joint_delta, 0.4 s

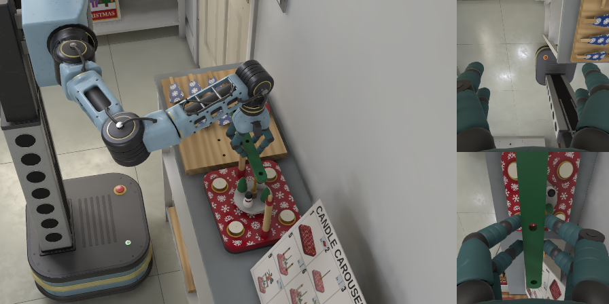R joints 86 77 -73 94 90 -103 14, 455 -438 264, 1 0 -100, 100 6 1, 20, tips 19 -18 130, 19 19 131, -19 19 131, -19 -18 131. L joints 112 65 -91 116 -73 103 -37, 402 254 320, 0 0 -100, 0 -100 0, 112, tips 19 66 131, 19 -66 131, -19 -66 131, -19 66 131. Torso joints 726. Base. Camera 125 -1450 1475, 17 63 -76, 97 -22 4

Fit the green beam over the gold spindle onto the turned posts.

R482542497514501517472485t500511496i500482493m500481493r500519493 L500499500499499500499500 B500500500
